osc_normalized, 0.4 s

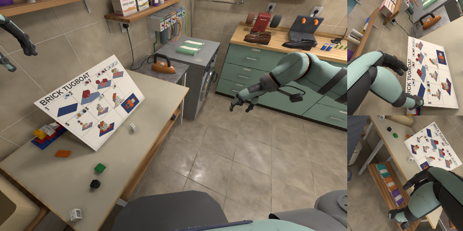R 399 -302 1123, -1 0 -100, 17 98 0, 32, tips 12 9 104, 13 69 105, 5 37 62. L 401 297 1359, -1 0 -100, -100 0 1, 57, tips 13 -5 104, 18 -74 105, 4 -74 105. Base. Camera 81 -9 1502, 64 -7 -77, -11 -99 0

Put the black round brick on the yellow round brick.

[0.000, 0.000, 0.000, 0.000, 0.000, 0.000, 0.22, 0.000, 0.000, 0.000, 0.000, 0.000, 0.000, 0.000, 0.000, 0.000, -0.023, 0.000, -0.058, -0.001, -0.010, -0.056, -0.41, 0.000, 0.000, 0.000, 0.000, 0.000, 0.000, 0.000, 0.000, 0.000, 0.000, 0.000, 0.000]
